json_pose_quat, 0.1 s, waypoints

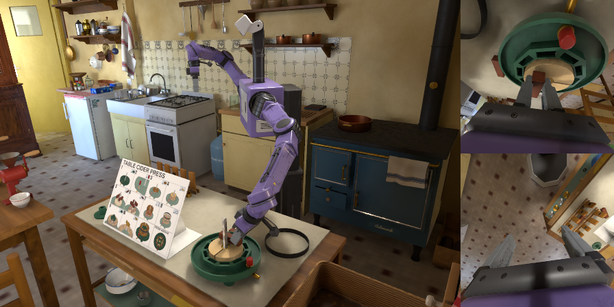R 370 -206 487, 0 0 -100, 0 100 0, 94. L 276 729 118, 34 -36 -87, 72 70 -1, 23. Base. Camera 391 1691 794, -10 -93 -35, -99 12 -4
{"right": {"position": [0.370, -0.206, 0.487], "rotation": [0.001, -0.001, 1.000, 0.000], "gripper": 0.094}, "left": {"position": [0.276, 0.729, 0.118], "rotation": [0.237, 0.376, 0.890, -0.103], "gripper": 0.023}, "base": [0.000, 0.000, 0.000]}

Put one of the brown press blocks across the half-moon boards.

{"right": {"position": [0.371, -0.206, 0.487]}, "left": {"position": [0.276, 0.730, 0.109], "rotation": [0.236, 0.382, 0.887, -0.104], "gripper": 0.000}, "base": [0.000, 0.000, 0.001]}
